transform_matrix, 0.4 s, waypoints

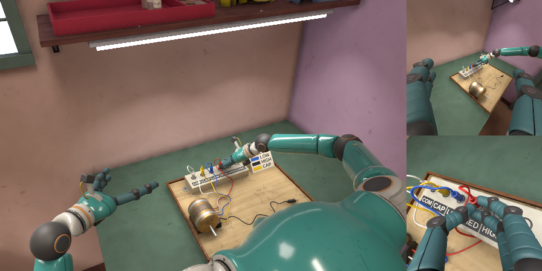R 661 -164 83, 54 45 -71, 43 -87 -23, 0, tips 0 -6 143, 12 11 147, -12 -1 143. L 376 277 412, 61 -77 -16, -76 -63 14, 126, tips 0 75 145, 12 -74 147, -12 -74 147. Base. Camera -230 357 951, 74 -36 -57, -44 -90 0
right matrix: 0.724 0.433 0.537 0.661 0.188 -0.873 0.451 -0.164 0.663 -0.226 -0.713 0.083; gripper: 0.000; thumb: 0.000 -0.006 0.143; index: 0.012 0.011 0.147; middle: -0.012 -0.001 0.143
left matrix: 0.208 -0.764 0.611 0.376 -0.039 -0.631 -0.775 0.277 0.977 0.137 -0.161 0.412; gripper: 0.126; thumb: 0.000 0.075 0.145; index: 0.012 -0.074 0.147; middle: -0.012 -0.074 0.147
base: 0.000 0.000 0.000

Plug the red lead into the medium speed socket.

right matrix: 0.729 0.431 0.532 0.660 0.189 -0.874 0.448 -0.166 0.658 -0.226 -0.719 0.067; thumb: 0.000 0.014 0.131; index: 0.012 -0.012 0.136; middle: -0.012 -0.011 0.137
left matrix: 0.208 -0.764 0.611 0.377 -0.039 -0.631 -0.775 0.277 0.977 0.137 -0.161 0.411
base: 0.000 0.000 -0.001
